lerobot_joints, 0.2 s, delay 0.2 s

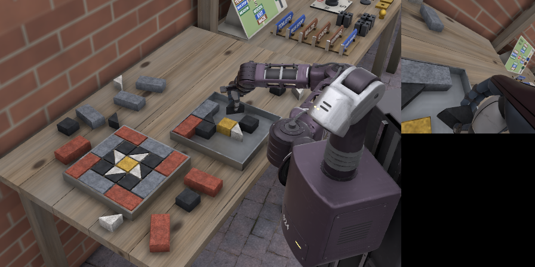R joints 90 146 -101 111 50 -64 71, 25 -627 70, 0 0 -100, -8 -100 0, 24, tips 13 20 104, 20 57 105, 5 58 105, -8 35 47, -18 35 43. Torso joints 614. Base. Camera 478 526 1002, -21 -73 -65, -96 28 0
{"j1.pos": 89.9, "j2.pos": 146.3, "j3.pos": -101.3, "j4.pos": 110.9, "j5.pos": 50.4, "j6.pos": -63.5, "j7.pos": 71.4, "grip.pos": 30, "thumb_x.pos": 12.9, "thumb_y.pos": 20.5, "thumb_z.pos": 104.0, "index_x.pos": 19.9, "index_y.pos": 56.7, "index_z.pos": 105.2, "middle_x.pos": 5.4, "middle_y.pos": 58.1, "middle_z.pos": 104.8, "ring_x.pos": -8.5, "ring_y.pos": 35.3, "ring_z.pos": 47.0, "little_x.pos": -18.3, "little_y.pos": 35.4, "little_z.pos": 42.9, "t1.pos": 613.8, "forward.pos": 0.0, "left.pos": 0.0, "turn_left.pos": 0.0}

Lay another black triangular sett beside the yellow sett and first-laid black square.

{"j1.pos": 86.4, "j2.pos": 144.0, "j3.pos": -108.8, "j4.pos": 109.3, "j5.pos": 46.5, "j6.pos": -55.8, "j7.pos": 79.8, "grip.pos": 12, "thumb_x.pos": 13.8, "thumb_y.pos": 33.0, "thumb_z.pos": 101.1, "index_x.pos": 18.9, "index_y.pos": 50.1, "index_z.pos": 103.1, "middle_x.pos": 5.4, "middle_y.pos": 51.7, "middle_z.pos": 102.8, "ring_x.pos": -8.6, "ring_y.pos": 35.5, "ring_z.pos": 46.7, "little_x.pos": -17.8, "little_y.pos": 35.0, "little_z.pos": 42.9, "t1.pos": 618.1, "forward.pos": 0.0, "left.pos": 0.0, "turn_left.pos": 0.0}
